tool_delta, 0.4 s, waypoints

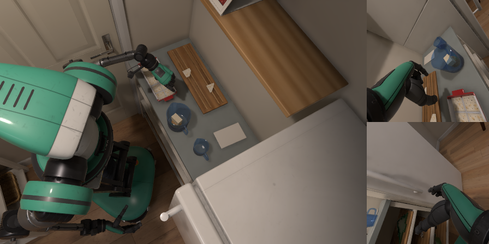R -163 1323 5, 74 11 66, 59 36 -72, 96, tips 15 -12 123, 21 106 124, 4 106 125, -13 107 122, -28 104 102. L -3 1058 614, 30 94 14, -70 11 71, 41, tips 15 -8 125, 15 -85 125, 6 -44 74, -10 -40 66, -21 -39 59. Base. Camera 2089, 7 93 37, 100 -7 0

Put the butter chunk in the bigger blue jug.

R500500500500500500500 L498502501499500500501t500500500i500500500m500500500r500500500l500500500 B500500500
